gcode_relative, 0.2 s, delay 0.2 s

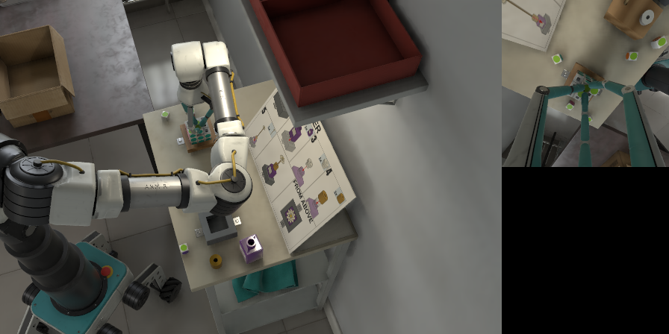R 513 -225 94, 0 0 -100, -73 68 0, 12, tips 0 -8 198, 14 7 199, -12 6 199. Camera -162 -789 1389, 42 24 -87, 48 -88 -1

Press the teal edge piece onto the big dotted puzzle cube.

G91 G1 X-0.7 Y0.0 Z-3.4 A0.0 B0.0 C0.0 S0.0
